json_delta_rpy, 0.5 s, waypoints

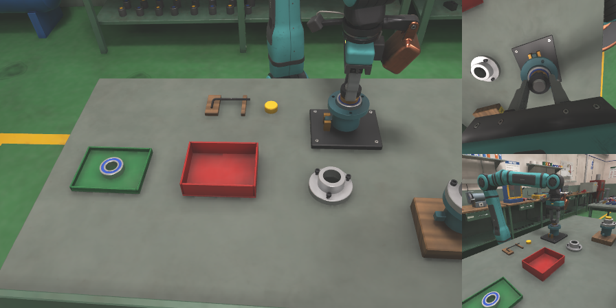R 475 148 123, 0 -1 -100, -100 0 0, 40. Camera 1178 55 662, -67 -16 -73, -16 98 -7

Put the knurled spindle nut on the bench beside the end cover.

{"arm": {"position": {"x": 0.7, "y": 2.2, "z": 0.0}, "rotation": {"roll": 0.3, "pitch": -0.1, "yaw": 70.7}, "grip": 0.27}}
